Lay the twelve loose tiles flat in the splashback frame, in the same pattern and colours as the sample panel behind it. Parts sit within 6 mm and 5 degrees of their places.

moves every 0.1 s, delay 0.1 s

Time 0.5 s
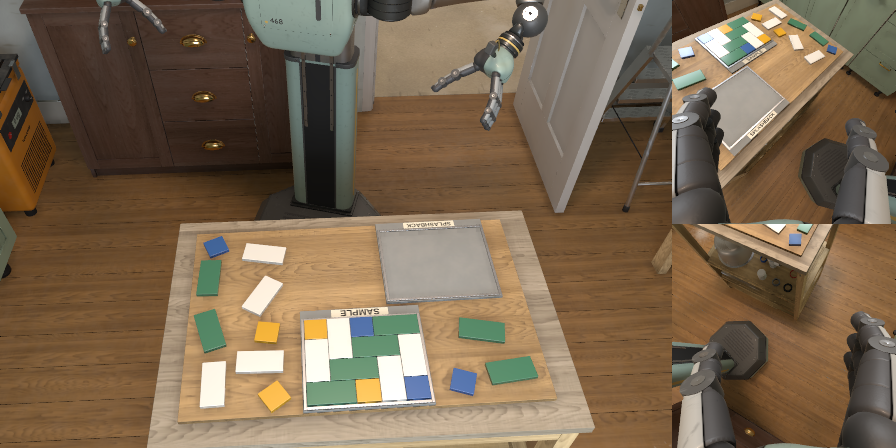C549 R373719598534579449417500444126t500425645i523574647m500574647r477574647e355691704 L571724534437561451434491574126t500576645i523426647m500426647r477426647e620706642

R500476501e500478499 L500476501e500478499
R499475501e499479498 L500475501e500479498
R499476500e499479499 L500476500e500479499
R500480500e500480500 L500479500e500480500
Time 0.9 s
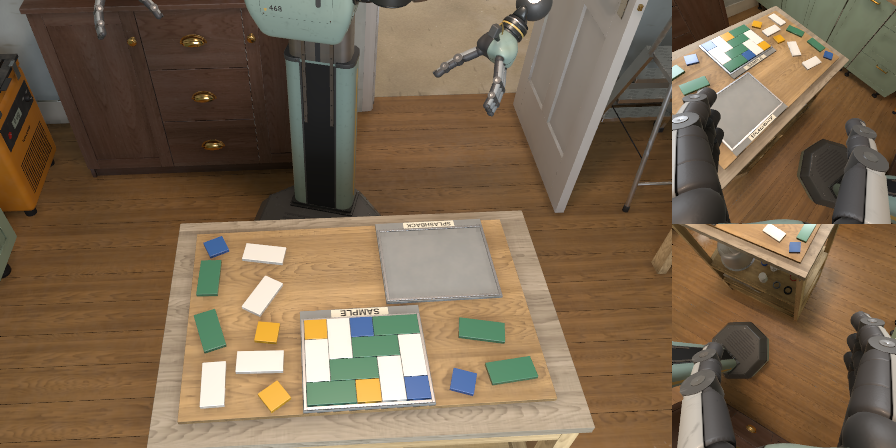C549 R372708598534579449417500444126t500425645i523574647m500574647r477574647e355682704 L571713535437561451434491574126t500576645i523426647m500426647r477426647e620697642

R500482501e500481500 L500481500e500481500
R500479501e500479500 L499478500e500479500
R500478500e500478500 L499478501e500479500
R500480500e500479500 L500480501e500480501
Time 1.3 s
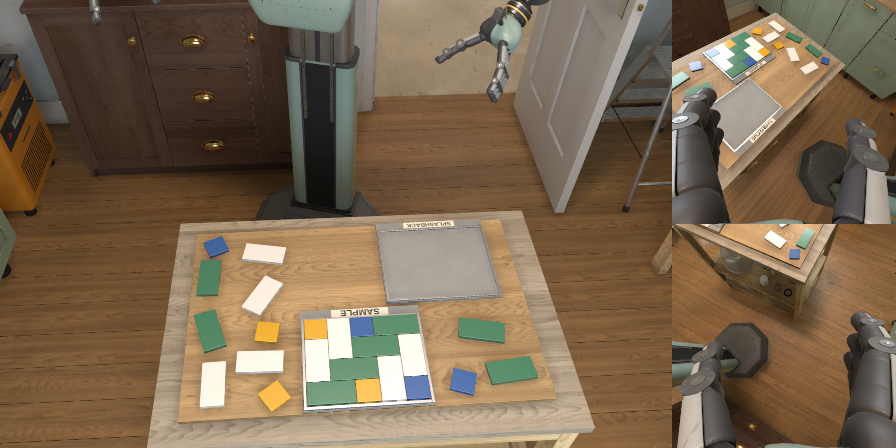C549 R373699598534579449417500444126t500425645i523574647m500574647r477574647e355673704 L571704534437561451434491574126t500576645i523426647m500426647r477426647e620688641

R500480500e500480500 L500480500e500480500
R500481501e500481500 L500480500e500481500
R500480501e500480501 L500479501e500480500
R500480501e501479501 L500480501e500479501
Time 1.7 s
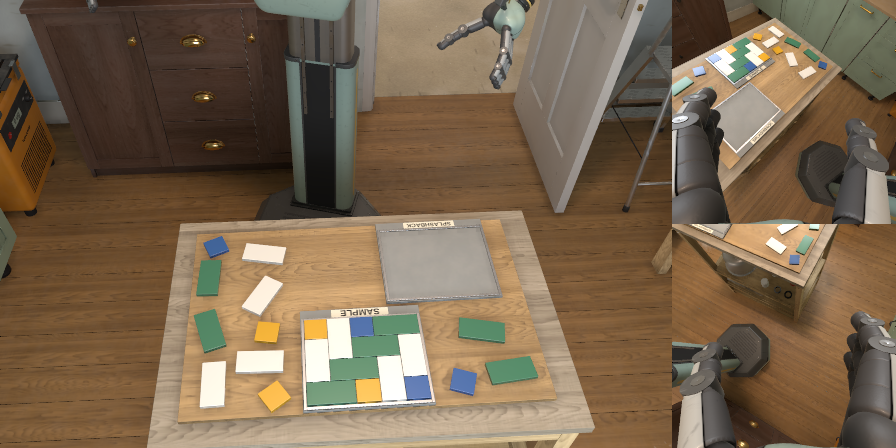C549 R373691598534579449417500444126t500425645i523574647m500574647r477574647e355664704 L571695534437561451434491574126t500576645i523426647m500426647r477426647e620679641

R499484501e501481502 L500485501e499480502
R499491500e501487502 L500491500e500486502
R500497500
hold
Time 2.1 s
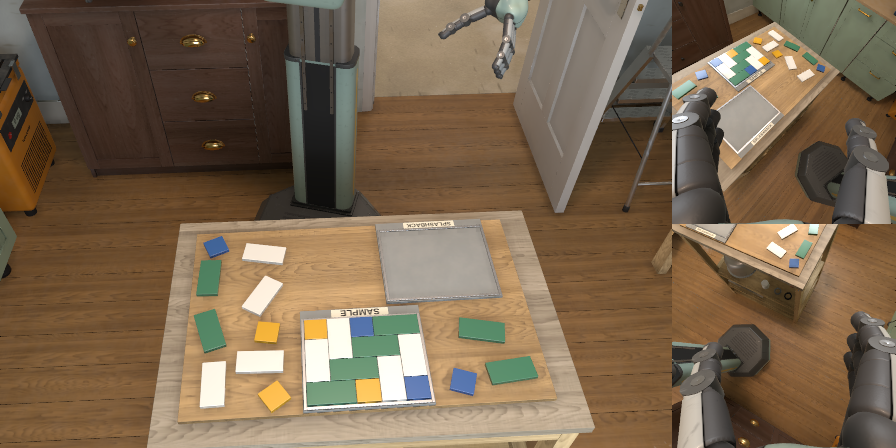C549 R372685598534579449417500444126t500425645i523574647m500574647r477574647e355656705 L571690534437561451434491574126t500576645i523426647m500426647r477426647e620671642

hold
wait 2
B502500496
B508500486
B514500474
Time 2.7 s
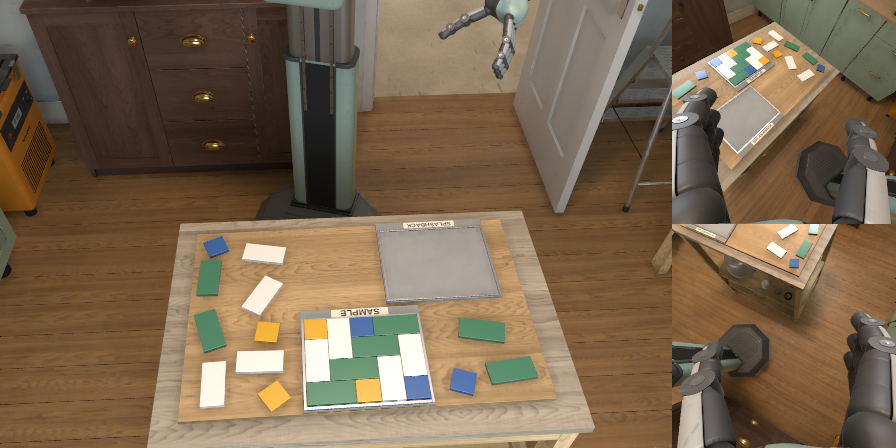C549 R372685598534579449417500445126t500425645i523574647m500574647r477574647e356656705 L571690534437561452434491575126t500576645i523426647m500426647r477426647e620671641

B520500463
B526500453
B531500444
L498500498 B534499438
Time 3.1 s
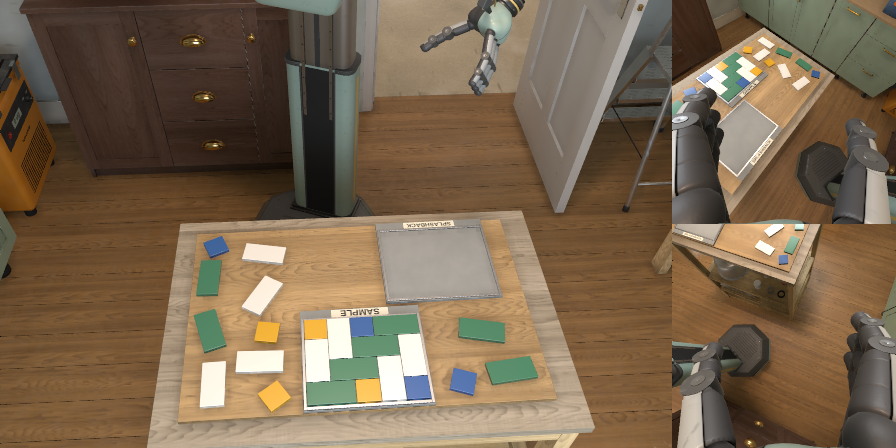C549 R365685603528579446411500454126t500425645i523574647m500574647r477574647e360656710 L556690518432560458442491581126t500576645i523426647m500426647r477426647e616671618

B538499430
B540499426
B542499423
B542498424
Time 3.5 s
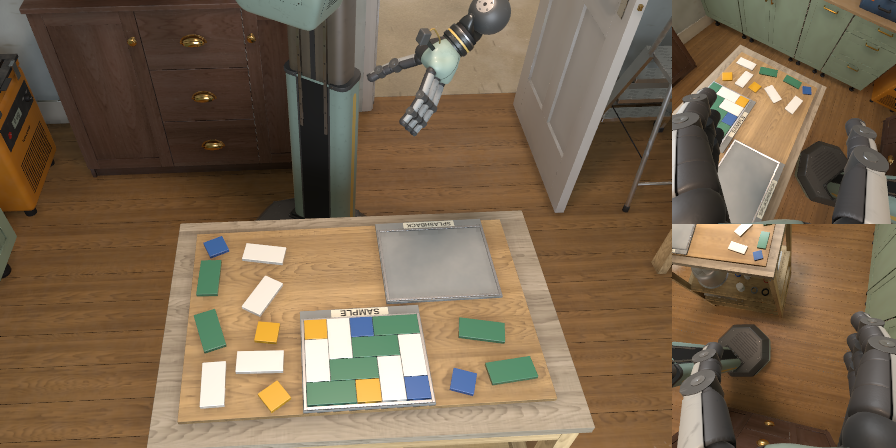C549 R353685613516579441404500474126t500425645i523574647m500574647r477574647e370656719 L521690489425561474461491592126t500576645i523426647m500426647r477426647e601671576

B541498425
B539498428
B537499431
B533499438
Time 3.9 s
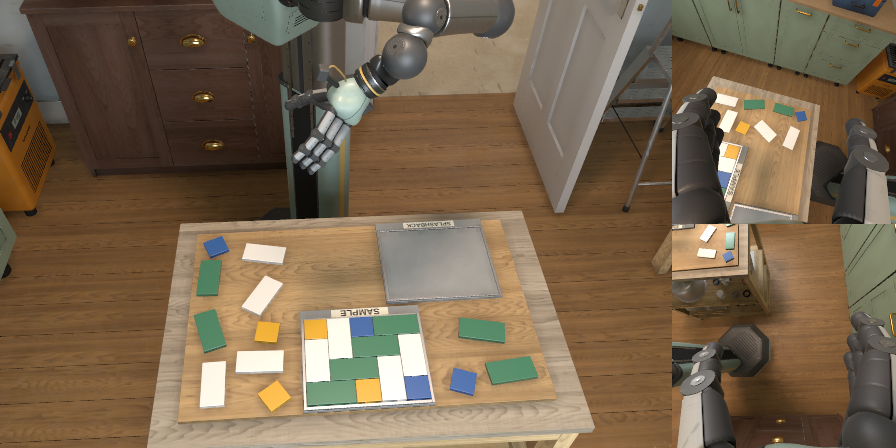C549 R341685626503579439400500496126t500425645i523574647m500574647r477574647e382656726 L476690467421561492483491598126t500576645i523426647m500426647r477426647e574671534

R501499502 B528500447
B524500455
B519500465
B513500477
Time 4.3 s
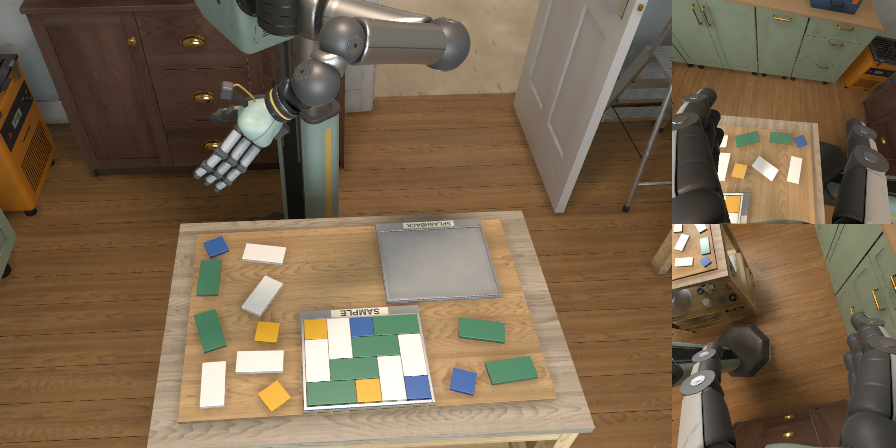C549 R334685638492579439401501513126t500425645i523574647m500574647r477574647e393656729 L441690459421561505499491600126t500576645i523426647m500426647r477426647e550671508

B506500489
hold
hold
hold
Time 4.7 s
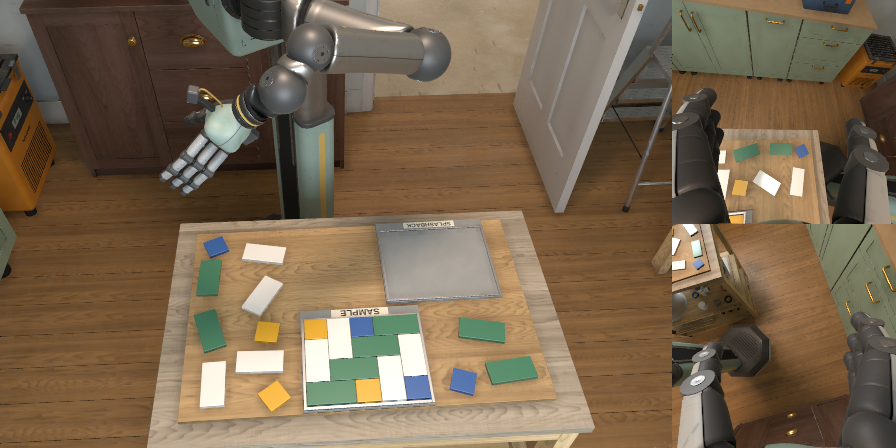C549 R333685641490579440402501518126t500425645i523574647m500574647r477574647e395656730 L432690458421561509504491600126t500576645i523426647m500426647r477426647e542671502

hold
hold
hold
hold
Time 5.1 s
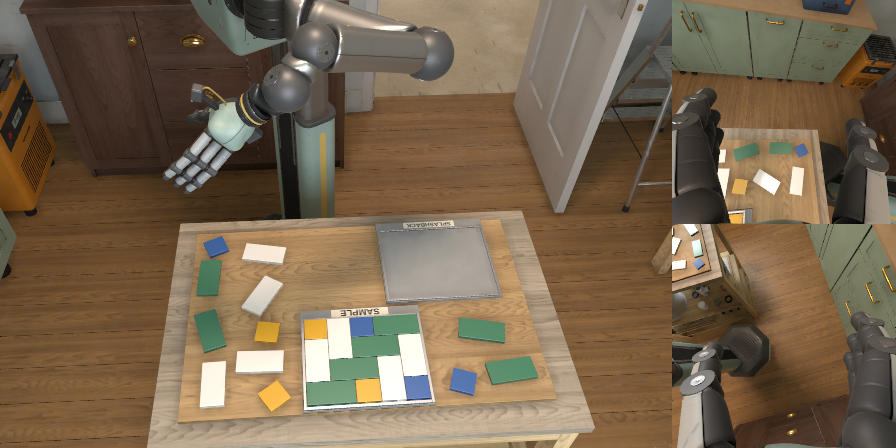C549 R334685641490579440402500518126t500425645i523574647m500574647r477574647e395656730 L433690458421561508504491600126t500576645i523426647m500426647r477426647e542671502

hold
hold
hold
L500500500
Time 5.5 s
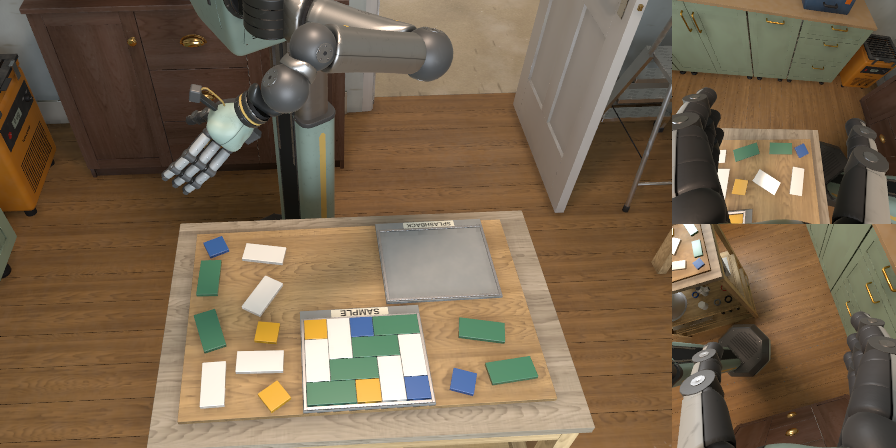C549 R333685641490579440402500518126t500425645i523574647m500574647r477574647e395656730 L432690458421561508504491600126t500576645i523426647m500426647r477426647e542671501

L499501499499500499500
L497502498497500498500
L496503497496500497500
L495504497495501496500
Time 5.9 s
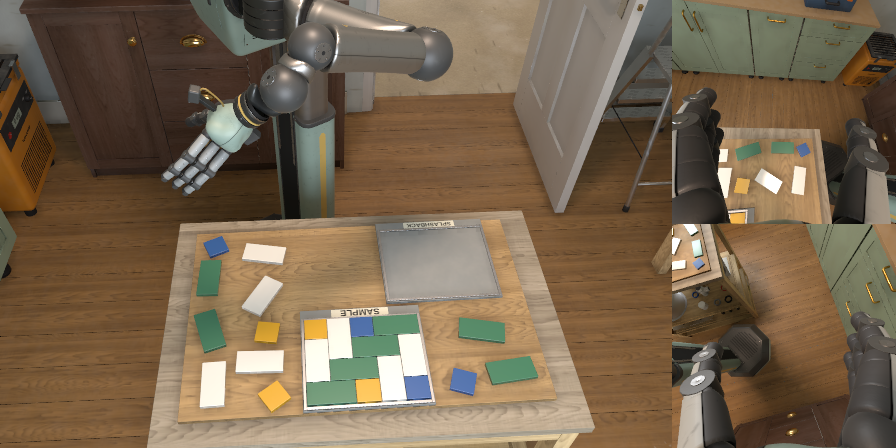C549 R333685641490579440402500518126t500425645i523574647m500574647r477574647e395656730 L432690457422562507504493600126t500576645i523426647m500426647r477426647e542670501

L494505496494501495500
L493506494493501494500e495488491
L492508493491501493500
L491509493490501493500
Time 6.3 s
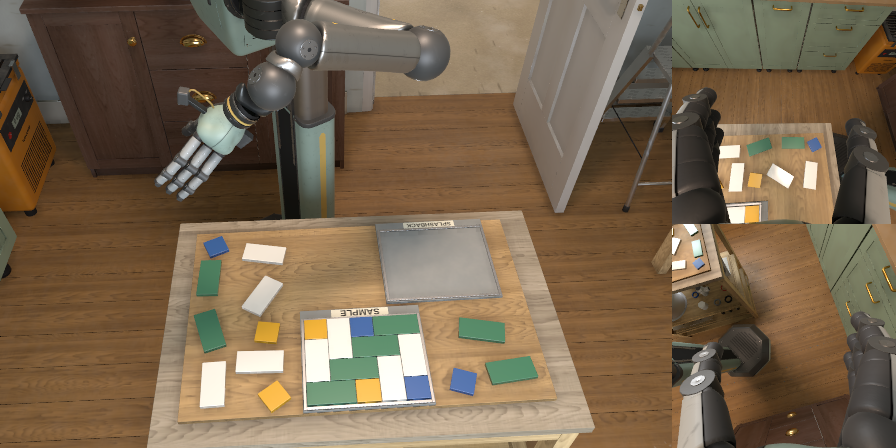C549 R333685641490579440402500518126t500425645i523574647m500574647r477574647e395656730 L429693455427568502505502600126t500576645i523426647m500426647r477426647e540667497

L489509492489502493500e490490487
L489510492488503492500e489489486
L487511492487503491500e486488484
L486511491486503491500e485490483
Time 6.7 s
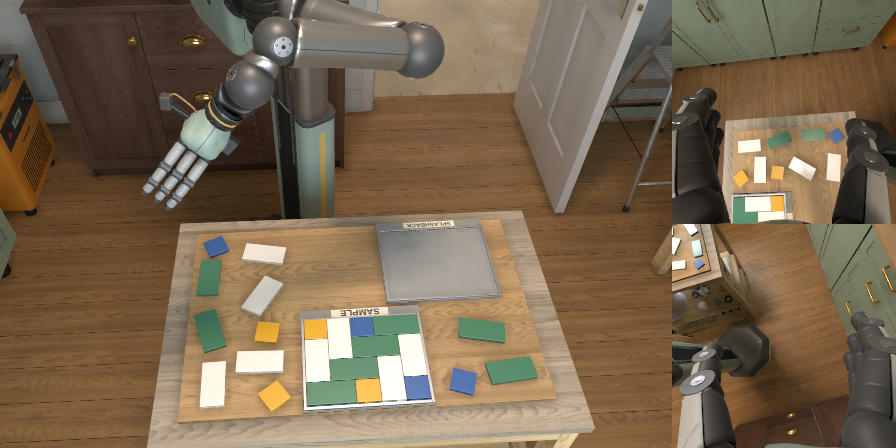C549 R333685641490579440402500518126t500425645i523574647m500574647r477574647e395656730 L425698451434575493509517598126t500576645i523426647m500426647r477426647e535663492

L484512492486504491500e483492481
L483512492485505492500e482495481
L482513493484506492500e480496481
L481513494483507492500e479500480
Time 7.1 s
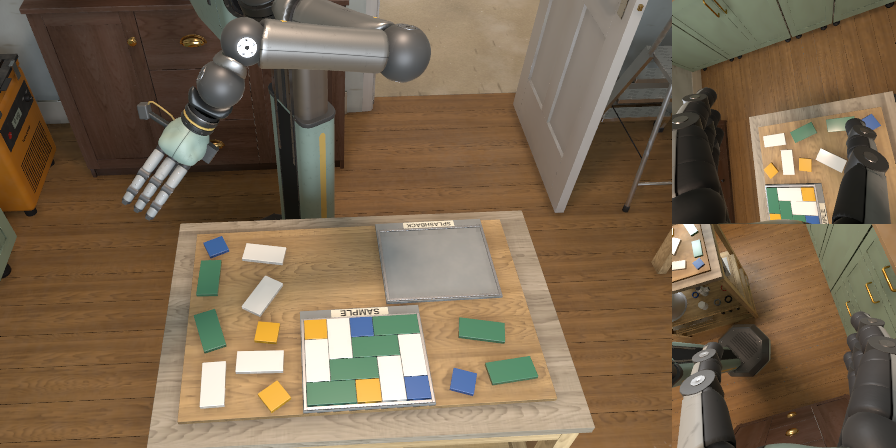C549 R333685641490579440402500518126t500425645i523574647m500574647r477574647e395656730 L418703447444580479519537591126t500576645i523426647m500426647r477426647e528659483

L480513496483507492500e477503479
L479513497484507493500e477505480
L478514499483508494500e475509481
L478513501483508495500e477512483
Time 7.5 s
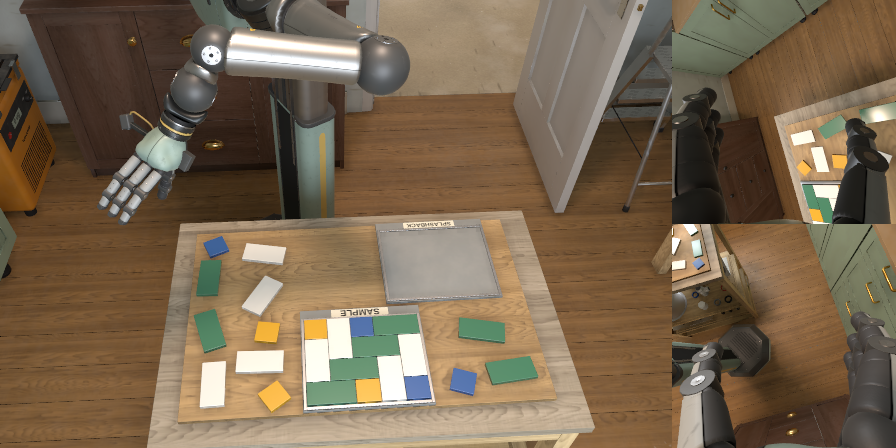C549 R333685641490579440402500518126t500425645i523574647m500574647r477574647e395656730 L409710444450579465533555577126t500576645i523426647m500426647r477426647e517660475

L480513503483508495500e477517484
L480512505483508496500
L481511505484507498500
Re500499500 L484511507484506498500e481528490
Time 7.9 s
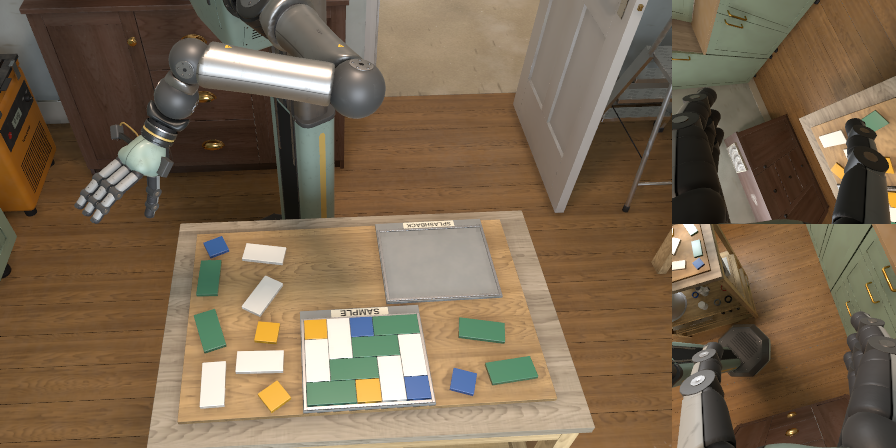C549 R333685641490579440402500518126t500425645i523574647m500574647r477574647e395656730 L399715445450572452546570555126t500576645i523426647m500426647r477426647e507667467

L486510508484504499500e480535492
L488510508484503500500e483540495
L491505506485501502500e487540500
L495501504487498504500e491540504
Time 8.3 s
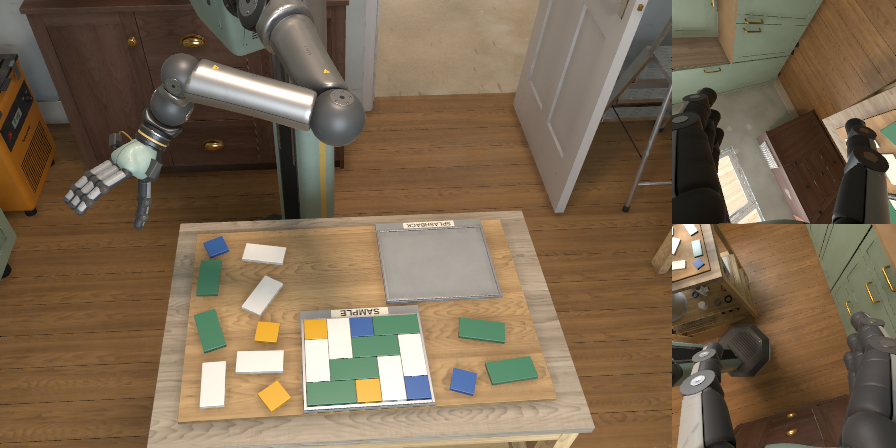C549 R333685641490579440402500518126t500425645i523574647m500574647r477574647e395656730 L392720447447559440550579534126t500576645i523426647m500426647r477426647e499681464

L499497502488495507500e495544509
L504492498490491510500e497547514
L510489493492485513500e498552518
L518488486495479516500e500552526
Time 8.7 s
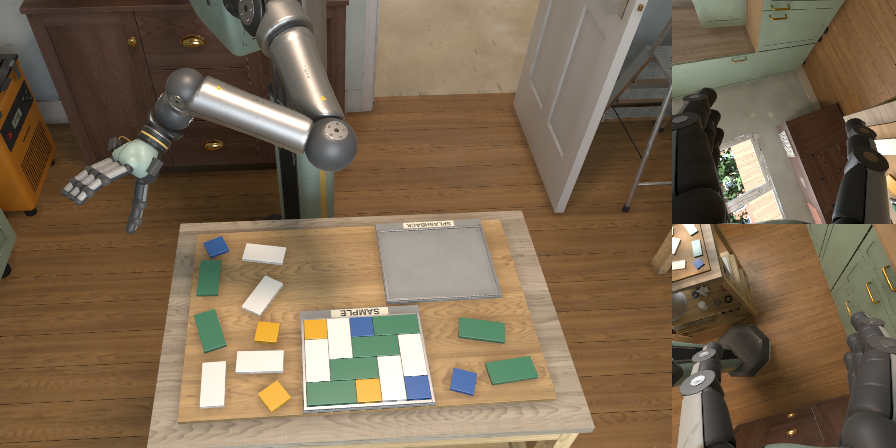C549 R333685641490579440402501518126t500425645i523574647m500574647r477574647e395656730 L391718448447542427539589523126t500576645i523426647m500426647r477426647e497699468

L529491480500475518500e503550531
L539495475504471519500e503547534
L546501473508467520500e501542535
L552509474511466521500e499537535
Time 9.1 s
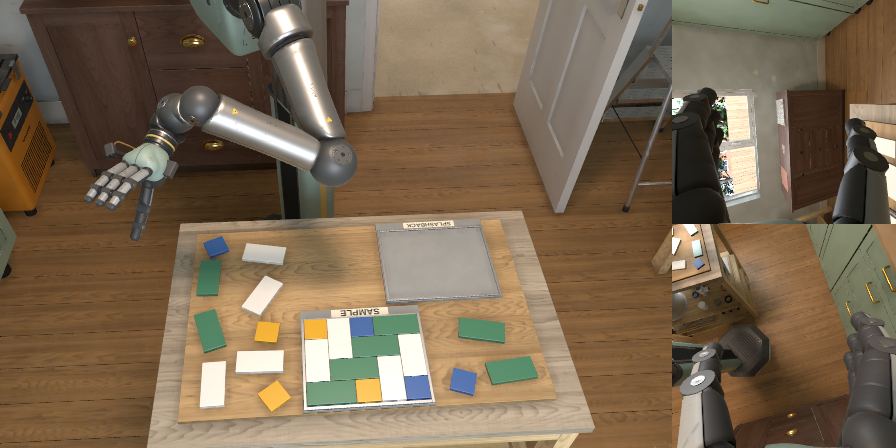C549 R333685641490579440402501518126t500425645i523574647m500574647r477574647e395656730 L403714438468531411505595531126t500576645i523426647m500426647r477426647e498722482

L557517477514465521500e498533536
L562526483516464520500e498529537
L568535491517463518500e498526538
L569541501518464516500e499523538
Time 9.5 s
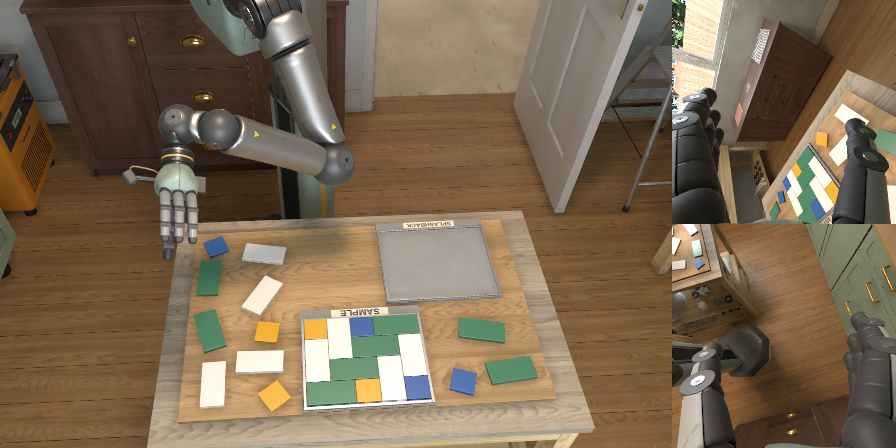C549 R333685641490579440402501518126t500425645i523574647m500574647r477574647e395656730 L429723428505547412458581541126t500576645i523426647m500426647r477426647e498738499

L565545510518466515500e498520538
L554544516517471515500e497516535
L538537517515477514500e495512528
L521530515512483514500e493509520
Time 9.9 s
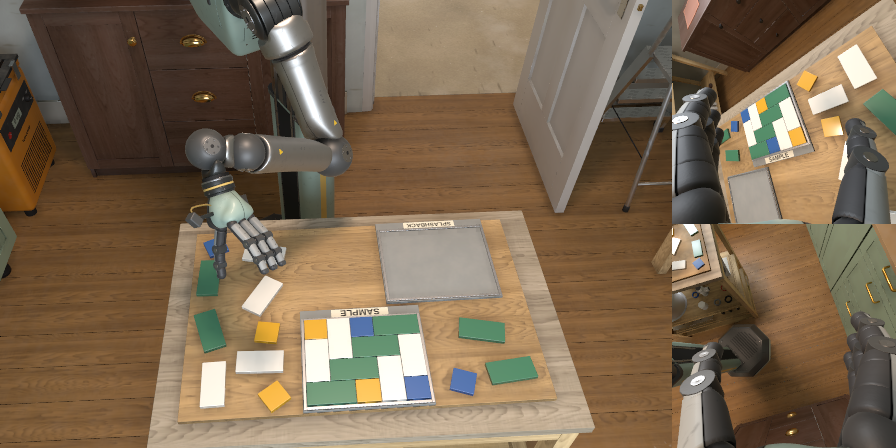C549 R333685641490579440402500518126t500425645i523574647m500574647r477574647e395656730 L458743431529573439423556531126t500576645i523426647m500426647r477426647e497747517

L508523510509489514500e492507515
L501518506507493513500e491506511
L497515504505494512500e491505509
L496513503503495511500e492504508
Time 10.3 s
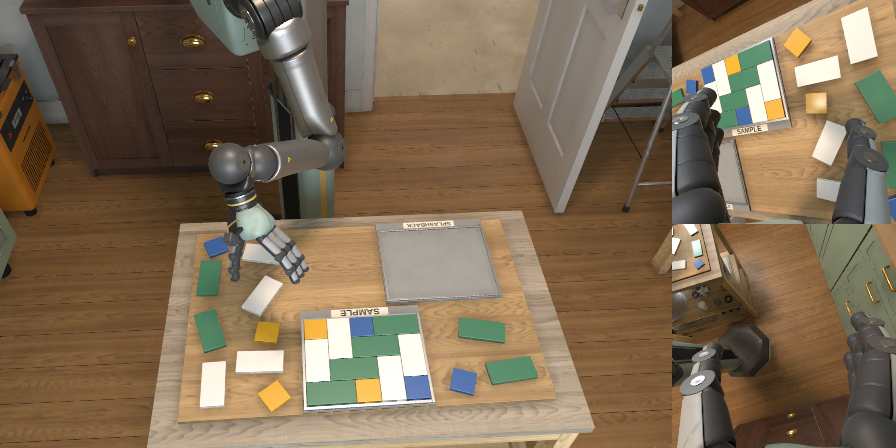C549 R333685641490579440402501518126t500425645i523574647m500574647r477574647e395656730 L463755437522588457409534522126t500576645i523426647m500426647r477426647e493751525

L497511503502496510500e492504507
L497510503502497509500e493504507
L497509503502497508500e493503506
L498508502501497507500e494502505
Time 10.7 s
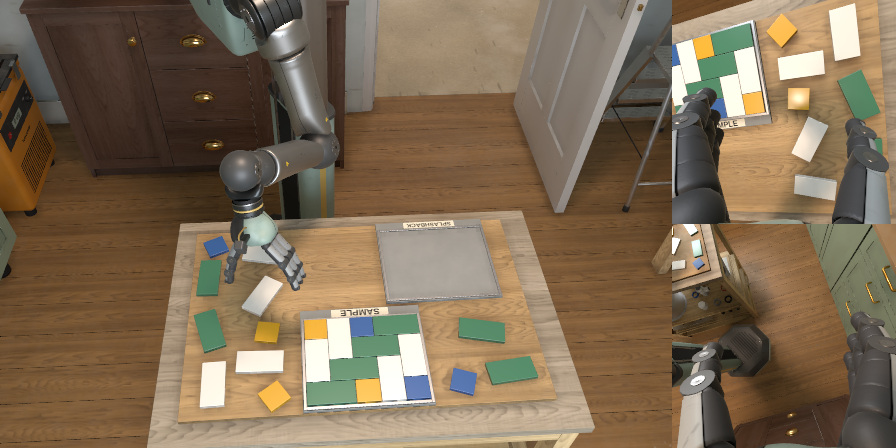C549 R333685641490579440402500518126t500425645i523574647m500574647r477574647e395656730 L461760438511592463403518517126t500576645i523426647m500426647r477426647e489753529

L499507502501497507500e494502505
L499506502501497506500e495502504
L499505502501498504500e496502503
L500504501501498503500e497501503
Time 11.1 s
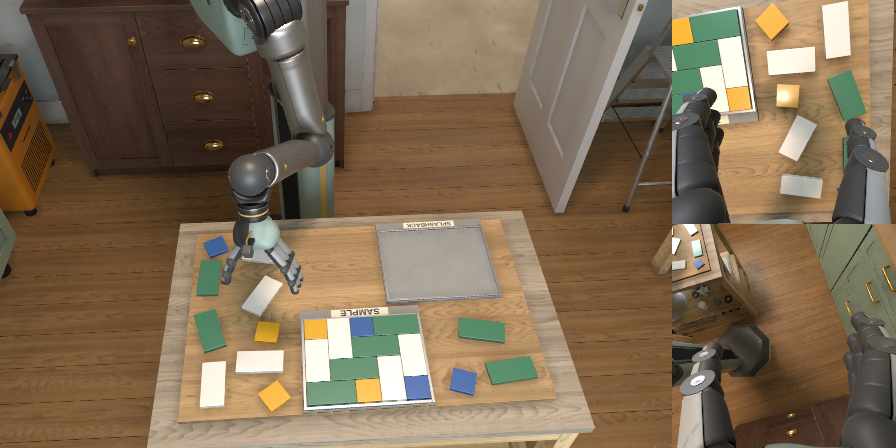C549 R333685641490579440402501518126t500425645i523574647m500574647r477574647e395656730 L460763439503594465401508513126t500576645i523426647m500426647r477426647e486754531

L500503501500498503500e498501502
L500502501
hold
L501500500
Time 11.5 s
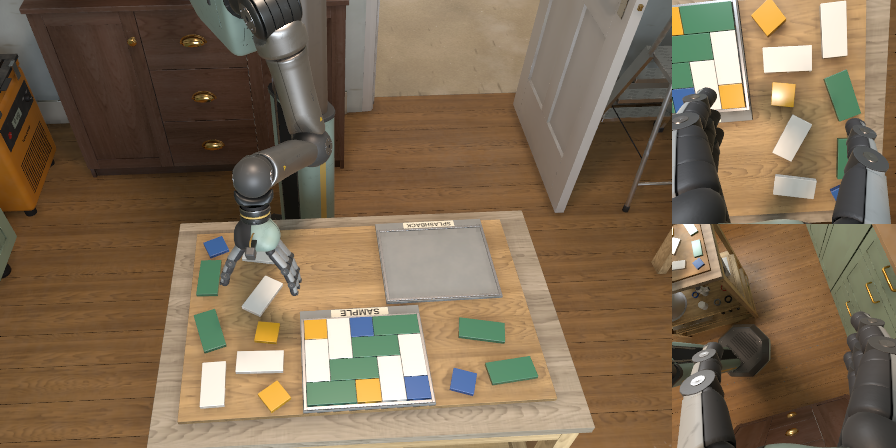C549 R333685641490579440402500518126t500425645i523574647m500574647r477574647e395656730 L459765440500594465401504510126t500576645i523426647m500426647r477426647e485755532

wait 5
L502500500
hold
hold
L501499500501500501500
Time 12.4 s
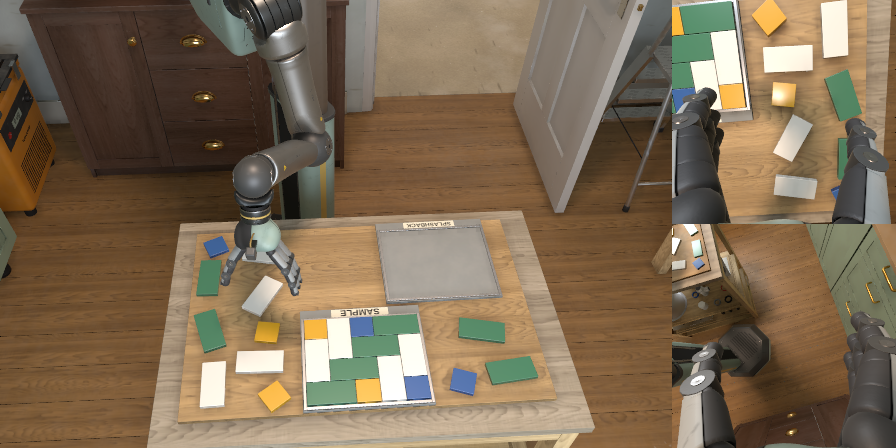C549 R333685641490579440402501518126t500425645i523574647m500574647r477574647e395656730 L460765440500594465401504511126t500576645i523426647m500426647r477426647e485755532

L501500500505500500500t500496500i500504500m500504500r500504500
L501501499508500499500t500493500i500507500m500507500r500507500
L501503498509500499500t500490500i500510500m500510500r500510500
L501506498508500500500t500489500i500510500m500510500r500510500
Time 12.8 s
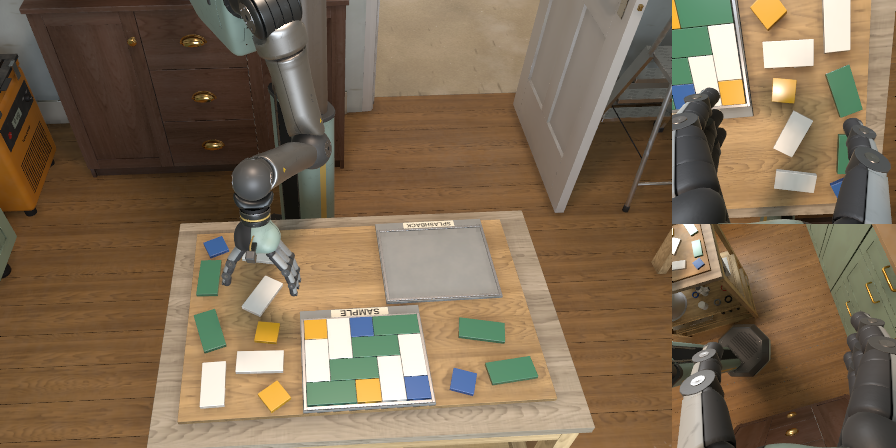C549 R333685642490579440402501518126t500425645i523574647m500574647r477574647e395656730 L460765440501596472401504511124t500572645i523430647m500430647r477430647e485754528

L501510498505500500500t500491500i500511500m500511500r500511500
L501512498503500500500t500493500i500511500m500511500r500511500
L501513498504500500500t500494500i500511500m500511500r500511500
L500512498503500500500t500494500i500511500m500511500r500511500
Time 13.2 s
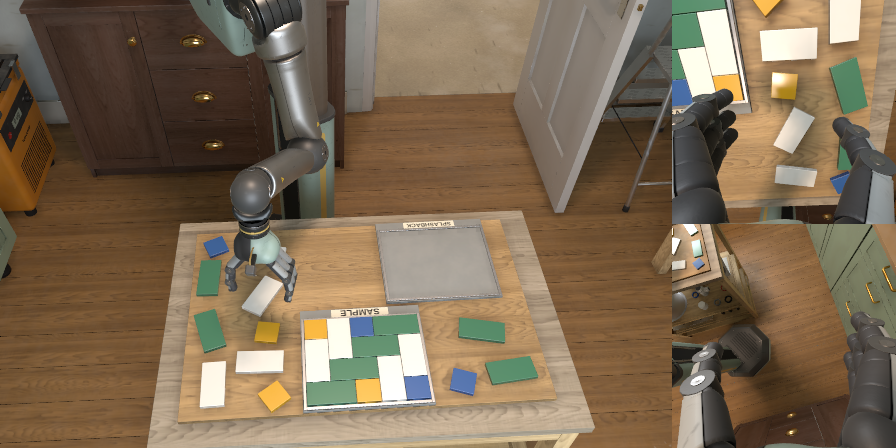C549 R333685641490579440402501518126t500425645i523574647m500574647r477574647e395656730 L460770439501598480401503511099t500561646i523443647m500443647r477443647e483754525

L500512497502500500500t500493500i500511500m500511500r500511500
L501513498t500492499i500511500m500511500r500511500
L501513498t500491499i500505500m500505500r500505500
L501513498t500490500i500505500m500505500r500505500
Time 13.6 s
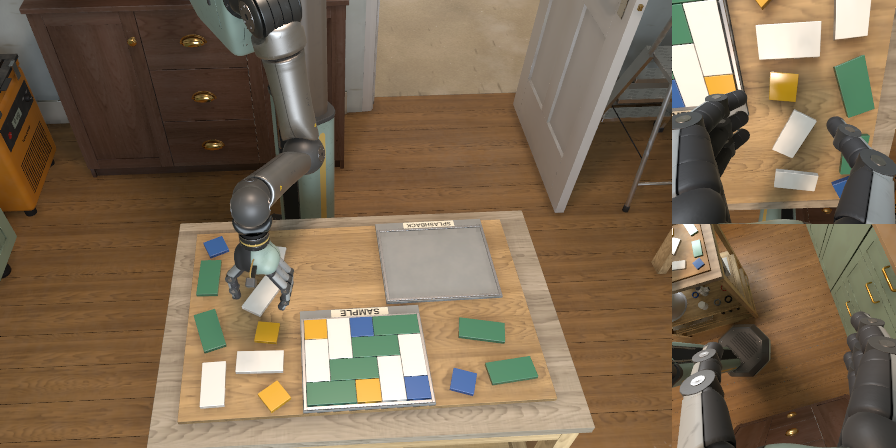C549 R333685641490579440402501518126t500425645i523574647m500574647r477574647e395656730 L460775438501599484401503511079t500554646i523457647m500457647r477457647e481754525

L501512498t500490500i500504500m500504500r500504500
L501512499t500495500i500500499m500500499r500500499
L501513498t500498500i500502500m500502500r500502500
L501513498
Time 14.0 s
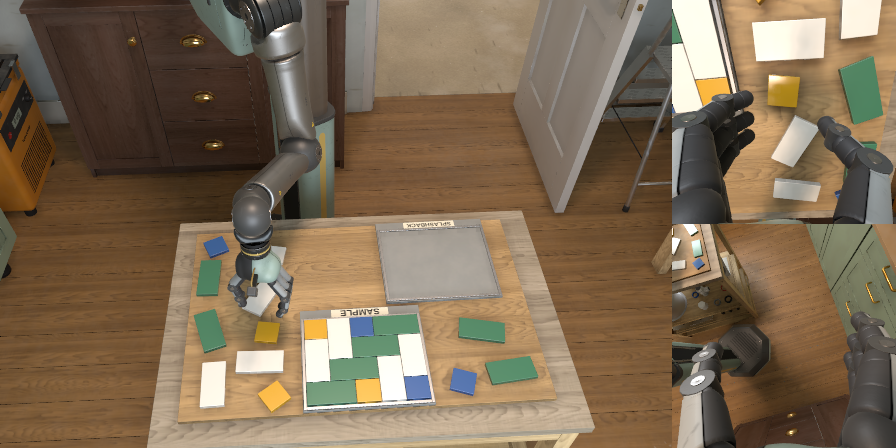C549 R333685641490579440402501518126t500425645i523574647m500574647r477574647e395656730 L460781437501599484401503511065t500544645i523461647m500461647r477461647e479755527

L501513498t500496500
L501513498
L500512498501500500500t500495500
L500511498503500500500i500502500m500502500r500502500
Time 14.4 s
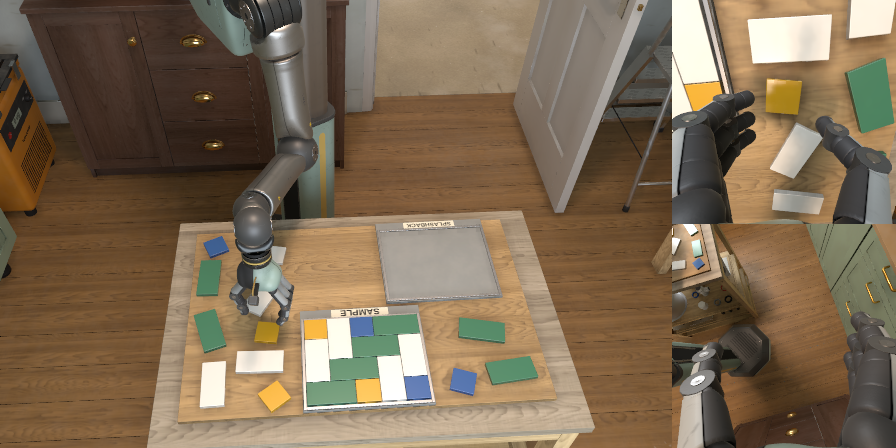C549 R333685641490579440402501518126t500425645i523574647m500574647r477574647e395656730 L460787436501599484401503511062t500542645i523462647m500462647r477462647e477756528

L501510498506500500500t500499500i500500499m500500499r500500499
L501507497508500500500t500499500i500500499m500500499r500500499
L501504497508500500500i500499500m500499500r500499500
L501503498506500500500
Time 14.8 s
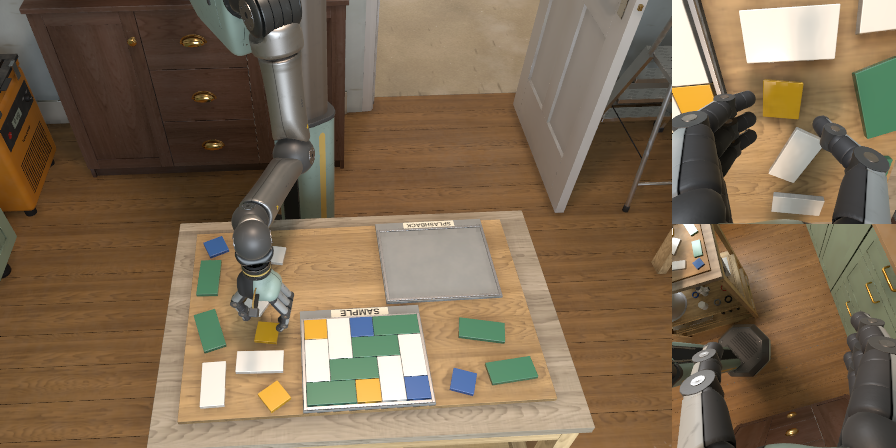C549 R333685641490579440402501518126t500425645i523574647m500574647r477574647e395656730 L459792435501600492401502512059t500540645i523463646m500463646r477463646e475755524

L501504499504499500500
L501504500503499500500
hold
hold
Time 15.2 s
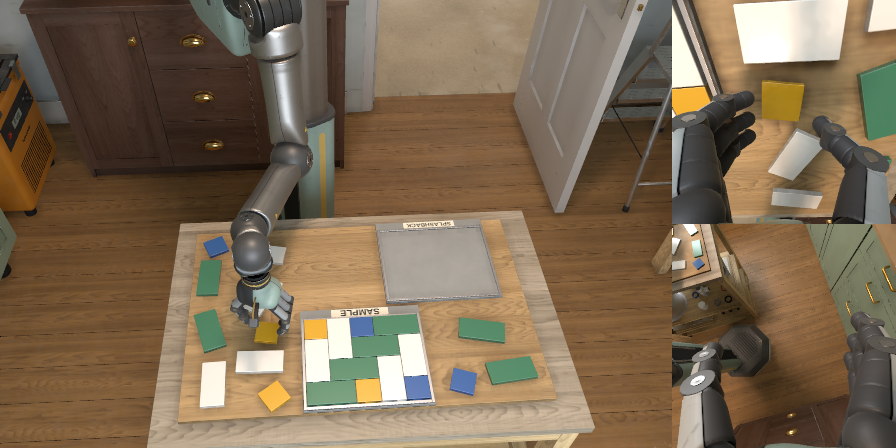C549 R333685641490579440402501518126t500425645i523574647m500574647r477574647e395656730 L459794435502600500401502511059t500540645i523462647m500462647r477462647e474754520

hold
L503506497
L504512494
L503513495
L501510498
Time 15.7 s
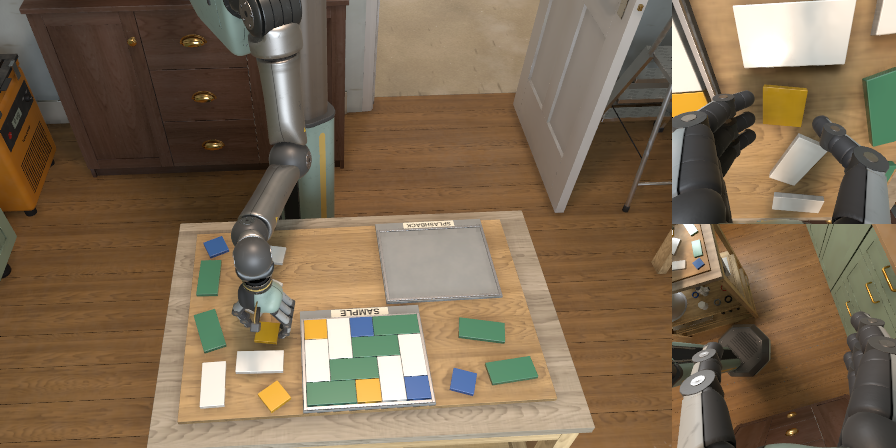C549 R333685641490579440402501518126t500425645i523574647m500574647r477574647e395656730 L460796433502600500401502511059t500540645i523462647m500462647r477462647e473754519

L501508500
L501508501t500498500i500502500m500502500r500502500
L501505501t500498499i500501500m500501500r500501500
L501502500t500494499i500503500m500503500r500503500
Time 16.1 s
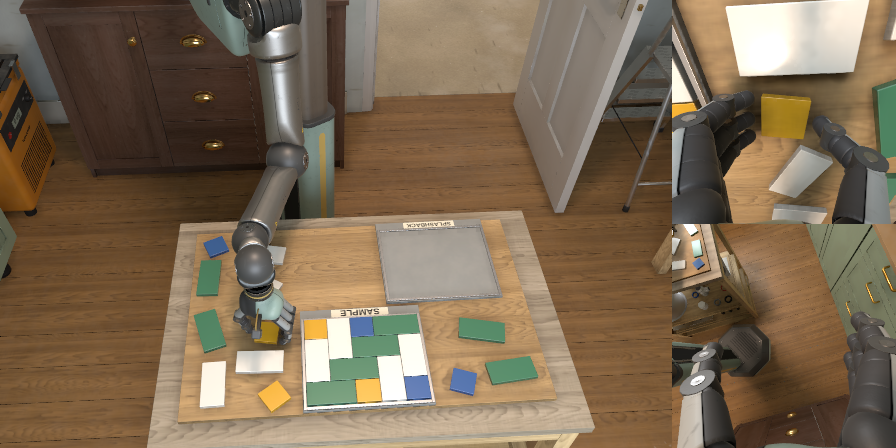C549 R333685641490579440402501518126t500425645i523574647m500574647r477574647e395656730 L460801433502600500401502511059t500539645i523462647m500462647r477462647e471754520

L501502500t500490498i500505499m500505499r500505499
Lt500487498i500507499m500507499r500507499
Lt500488498i500507499m500507499r500507499
Lt500489499i500507500m500507500r500507500
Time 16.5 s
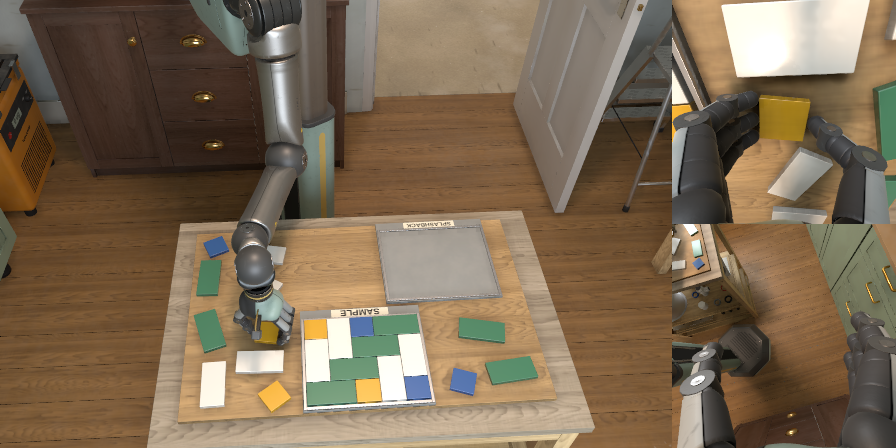C549 R333685641490579440402501518126t500425645i523574647m500574647r477574647e395656730 L460801433501600500401501511048t500532644i523467646m500467646r477467646e471754520

hold
Lt500489498
Li500506499m500506499r500507499
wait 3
Le506498496
hold
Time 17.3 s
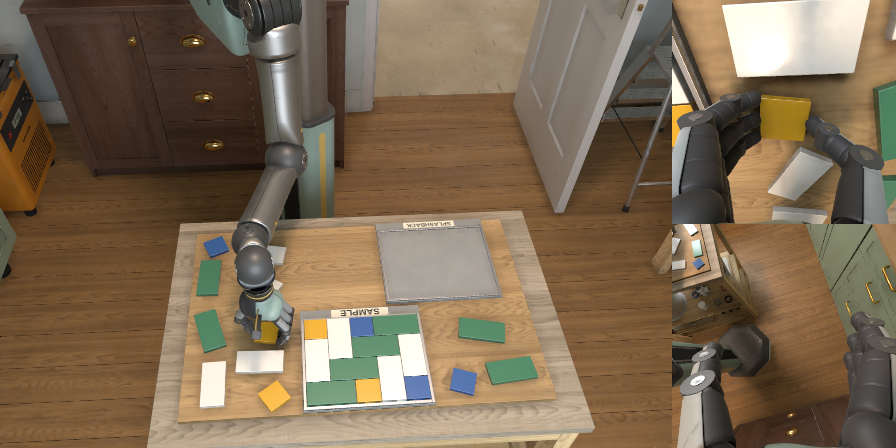C549 R333685642490579440402501518126t500425645i523574647m500574647r477574647e395656730 L460801433501600500401501511045t500532644i523469646m500469646r477469647e471754520

Le507497494
L501500500
L501495500
L502488501
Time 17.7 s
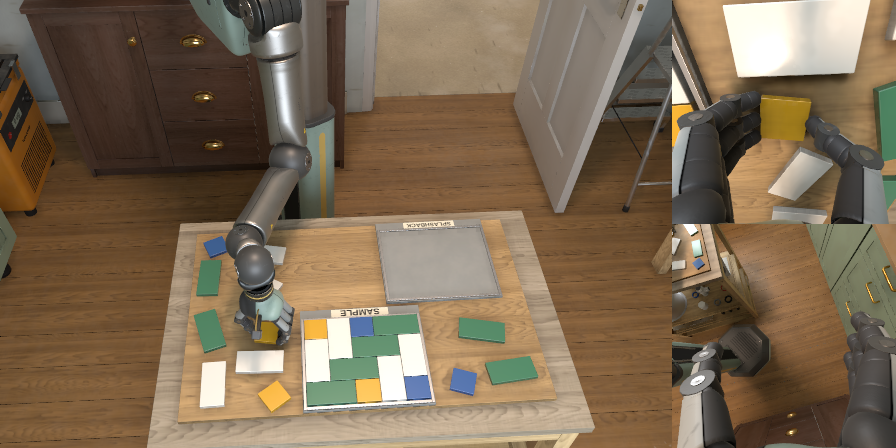C549 R333685641490579440402501518126t500425645i523574647m500574647r477574647e395656730 L460801433502600500401502511045t500532644i523469646m500469646r477469647e474753518

L505482501499500500500
L513480504495500500500
L525480510488499500500
L540481517483498498500
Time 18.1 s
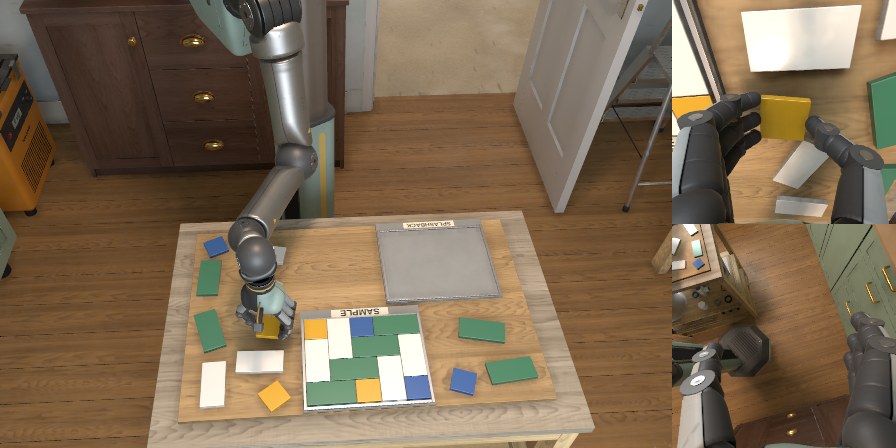C549 R333685641490579440402501518126t500425645i523574647m500574647r477574647e395656730 L462795433502600497401502511045t500532644i523469646m500469646r477469647e478753519

L553483524482498496500
L559486530485497495500
L559492534491496494500
L558497536496496494500
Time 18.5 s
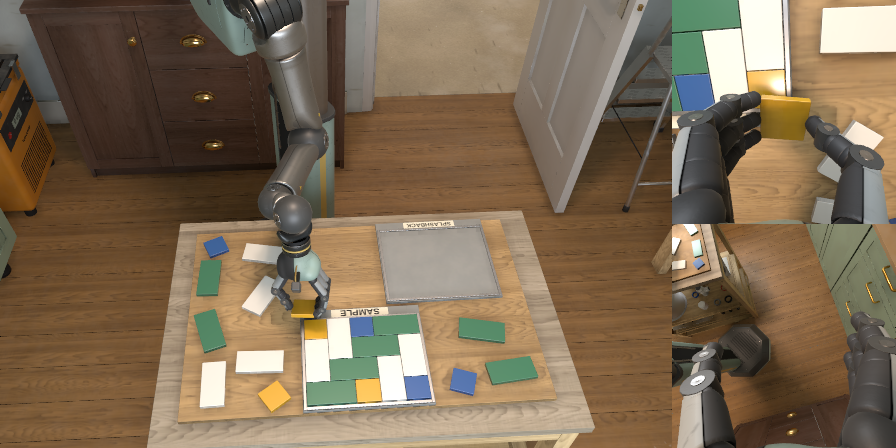C549 R333685642490579440402500518126t500425645i523574647m500574647r477574647e395656730 L484787443506596472401509506045t500532644i523469646m500469646r477469647e483756541

L556500539500496494500
L551500543502496495500e500497530
L548500547503496495500e498496529
L545501550505495496500e498495528
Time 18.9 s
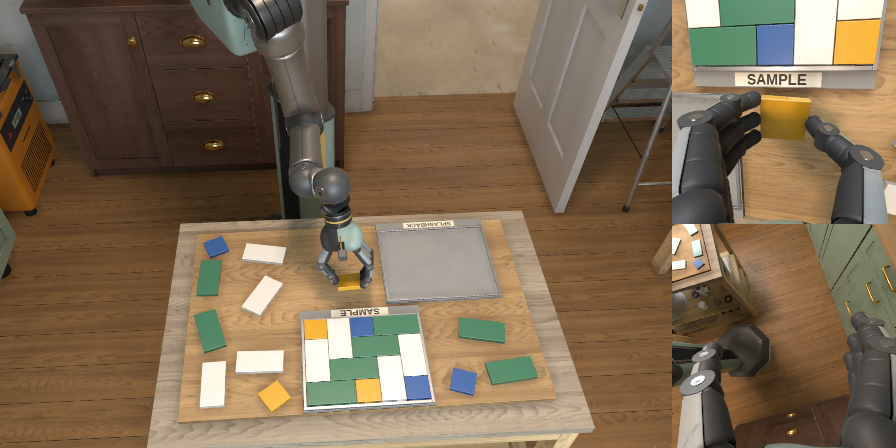C549 R333685641490579440402501518126t500425645i523574647m500574647r477574647e395656730 L509786460516594470401517500045t500532644i523469646m500469646r477469647e481756557

L541503553508495498500e503494524
L535505552510496502500e509494519
L529510549512497506500e510496511
L523514541513498509500e510497503
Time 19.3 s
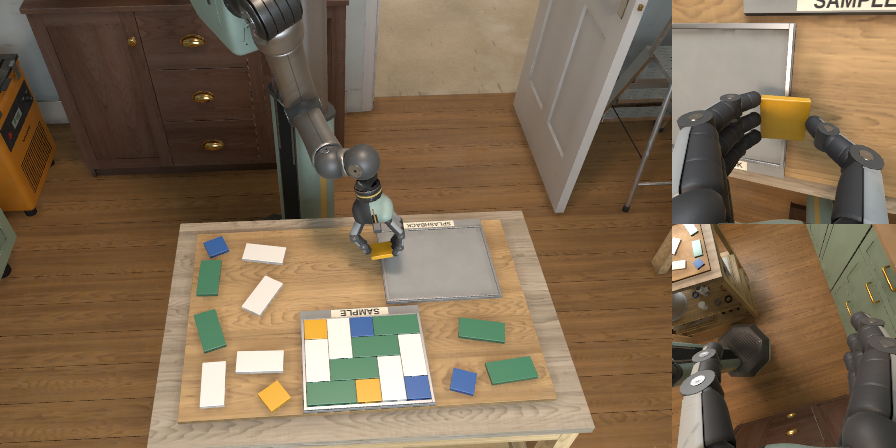C549 R333685642490579440402501518126t500425645i523574647m500574647r477574647e395656730 L527787483520596481402519495045t500532644i523469646m500469646r477469647e480754567

L516514529512498512500e513498495
L510512519509499511500e513499492
L505509510505499507500e507500495
L502505504503500503500e503501497
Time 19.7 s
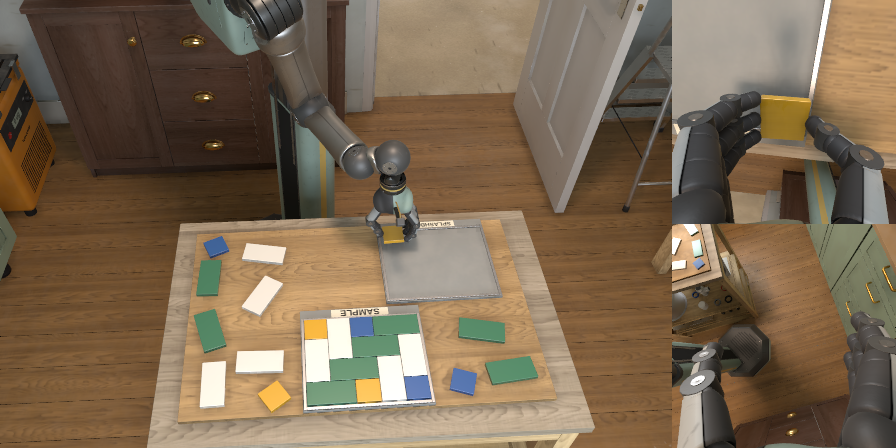C549 R333685642490579440402500518126t500425645i523574647m500574647r477574647e395656730 L534793498505600498400505495045t500532644i523469646m500469646r477469647e484753566

Le501501499
hold
L500500499
hold
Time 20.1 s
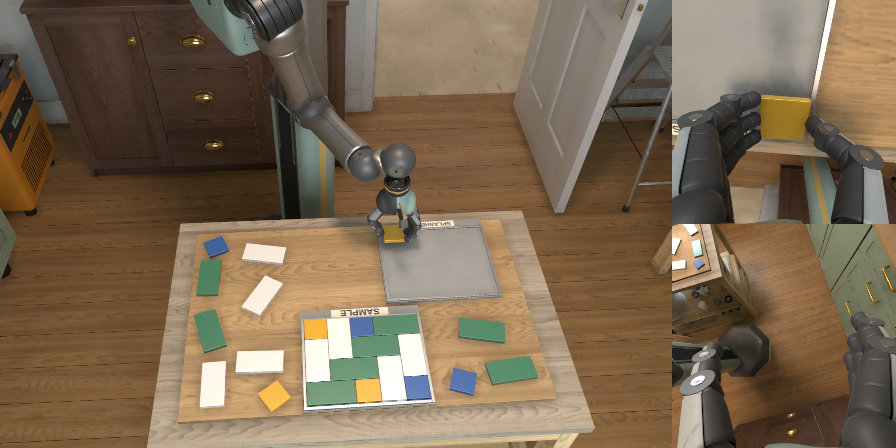C549 R333685642490579440402500518126t500425645i523574647m500574647r477574647e395656730 L535794499502600500400502495045t500532644i523469646m500469646r477469647e485753565

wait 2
L500501499
hold
L500500499
hold
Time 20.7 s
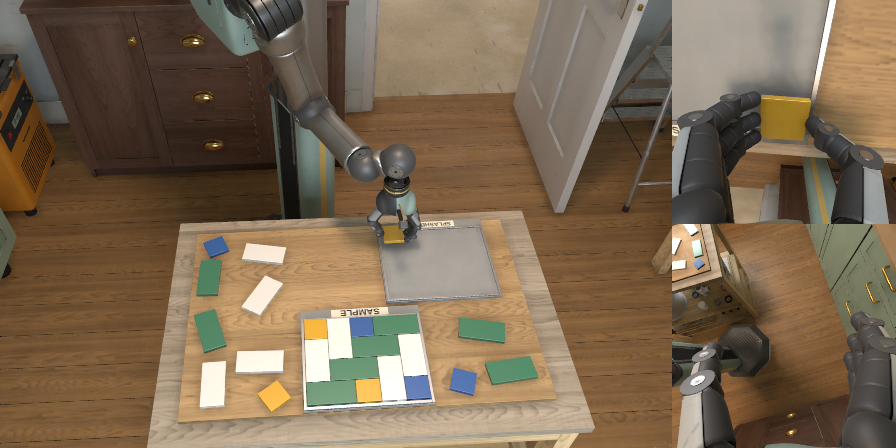C549 R333685642490579440402500518126t500425645i523574647m500574647r477574647e395656730 L534794499502600500400502495045t500532644i523469646m500469646r477469647e485753565

hold
L500503498
L499506498
L499506499
L500505500t500491498i500505499m500505499r500505499
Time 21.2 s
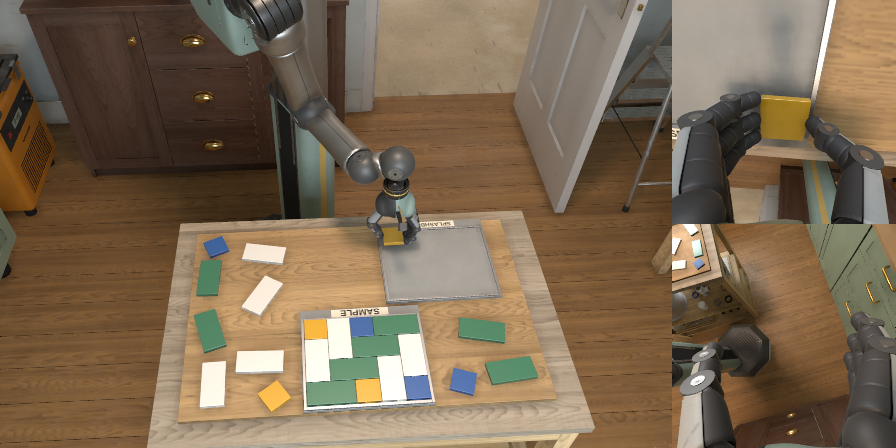C549 R333685642490579440402500518126t500425645i523574647m500574647r477574647e395656730 L534796498502600500400502495045t500532644i523469646m500469646r477469647e484754564

Lt500497500i500502500m500502500r500502500
L500502499t500501500i500499500m500499500r500499500
hold
L500501499t500501500i500499500m500499500r500499500
